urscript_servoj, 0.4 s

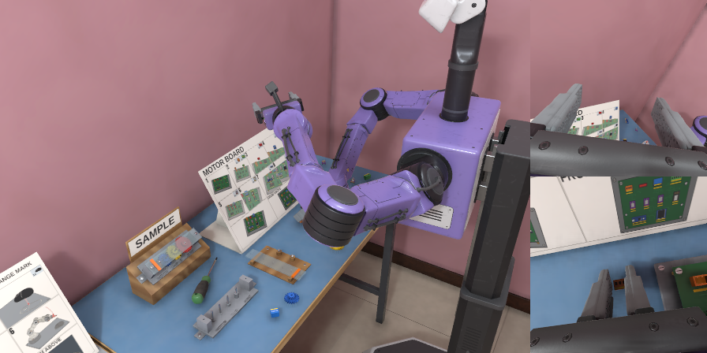R joints 82 19 59 103 7 84 90, 498 -41 28, 62 -6 -78, -9 -100 0, 20. L joints 143 73 52 133 53 10 62, 503 106 499, 67 -74 -7, -72 -67 18, 94. Torso joints 789. Base. Camera -113 1157 987, 46 -73 -51, -86 -51 -4
servoj([1.4231, 0.3293, 1.0358, 1.8030, 0.1272, 1.4669, 1.5686]) # right
rq_move(200) # right
servoj([2.4995, 1.2774, 0.9158, 2.3163, 0.9168, 0.1820, 1.0860]) # left
rq_move(0) # left
set_torso([0.789])
set_base([0.000, 0.000, 0.0000])

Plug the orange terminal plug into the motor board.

servoj([1.4233, 0.3308, 1.0347, 1.8060, 0.1256, 1.4680, 1.5699]) # right
rq_move(212) # right
set_base([0.000, 0.000, -0.0001])
